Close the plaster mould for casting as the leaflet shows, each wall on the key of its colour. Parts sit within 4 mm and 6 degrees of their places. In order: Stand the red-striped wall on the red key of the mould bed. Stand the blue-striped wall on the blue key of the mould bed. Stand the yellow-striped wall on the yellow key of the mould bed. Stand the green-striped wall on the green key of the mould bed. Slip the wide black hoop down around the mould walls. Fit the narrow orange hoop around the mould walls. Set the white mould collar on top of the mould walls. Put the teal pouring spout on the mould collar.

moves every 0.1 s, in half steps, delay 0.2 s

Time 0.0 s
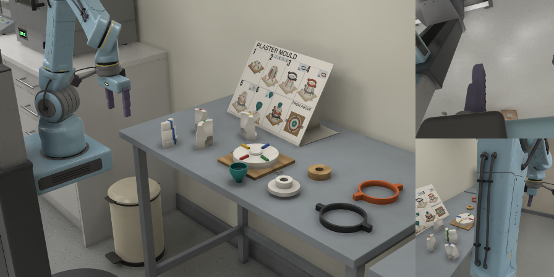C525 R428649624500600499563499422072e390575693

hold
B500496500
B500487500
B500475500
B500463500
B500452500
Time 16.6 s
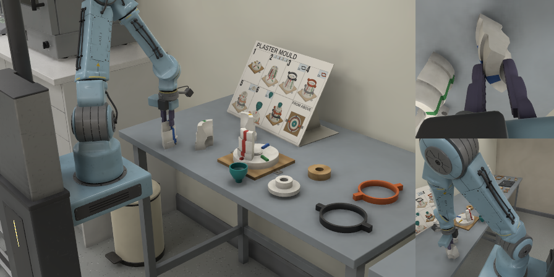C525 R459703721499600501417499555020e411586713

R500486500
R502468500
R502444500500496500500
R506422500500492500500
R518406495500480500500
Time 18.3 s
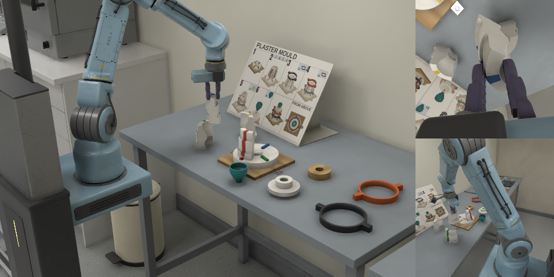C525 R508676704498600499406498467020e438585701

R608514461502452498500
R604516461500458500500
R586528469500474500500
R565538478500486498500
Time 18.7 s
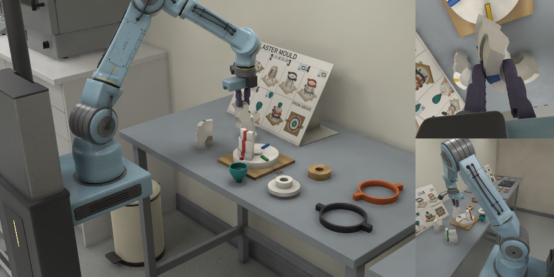C525 R529679697499600499421499438020e458594699

R535538488
R512530495
R500516500
hold
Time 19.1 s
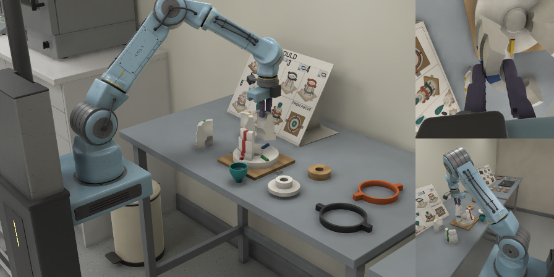C525 R541687692500600499428499431020e468601699

hold
hold
R494510496498498502500
R490520493496496502500
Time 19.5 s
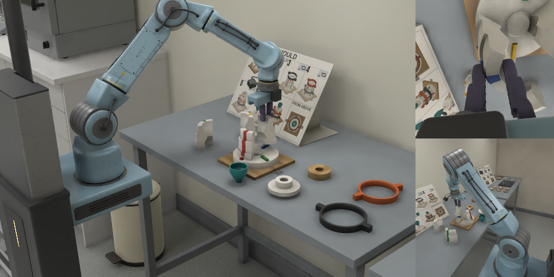C525 R541688692500600499428499431020e468601699

R492522493
R494518494
R496514494
R498510496
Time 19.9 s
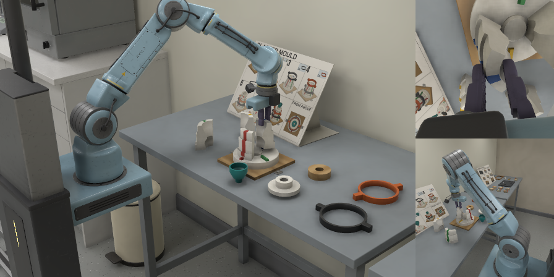C525 R539693691499600497429497430020e468602699

R498504498500500502500
hold
hold
R498502500500500500512
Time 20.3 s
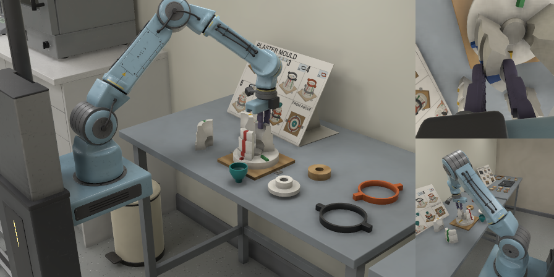C525 R539694690498600497429497430020e469603699

hold
hold
hold
R500498500
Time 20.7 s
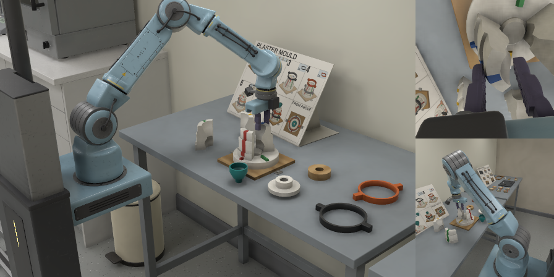C525 R539694690498600497429497430032e469603699

R504488504
R504476508500500500506
R501462518
R494456536500502500500
R486474567500508500500
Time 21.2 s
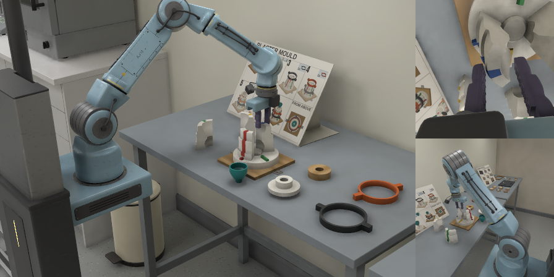C525 R539691691498600497429497430037e467601699

R480498591502514498500
R476512604502518498500
R475512606502518498500e472518560
R477512606502518498500
